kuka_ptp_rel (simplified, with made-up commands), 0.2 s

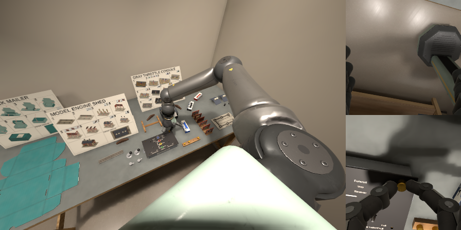R joints 92 43 -123 98 -58 -4 -133, 505 -280 57, 1 -2 -100, 10 -99 2, 9, tips 0 -17 145, 23 88 141, 0 10 147, -23 89 140. L joints 13 146 -26 128 -48 38 -147, 318 483 384, 0 0 -100, 0 -100 0, 126, tips 0 76 145, 23 -74 147, 0 -74 147, -23 -74 147. Torso joints 865. Base. Head -34 49. Camera 120 -44 739, 54 -37 -75, -57 -82 0

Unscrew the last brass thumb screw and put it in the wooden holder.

R: PTP_REL {A1 -1.28, A2 0.54, A3 2.08, A4 -0.29, A5 -1.44, A6 -0.47, A7 10.85}
R: GRIP(10.4)
R: SET_thumb({thumb_x 0.0, thumb_y -3.0, thumb_z 0.0})
R: SET_middle({middle_x 0.0, middle_y 5.1, middle_z 1.1})
R: SET_ring({ring_x 0.0, ring_y 2.2, ring_z -0.4})
L: PTP_REL {A1 -0.08, A2 0.02, A3 0.11, A4 -0.04, A5 -0.01, A6 0.05, A7 0.06}
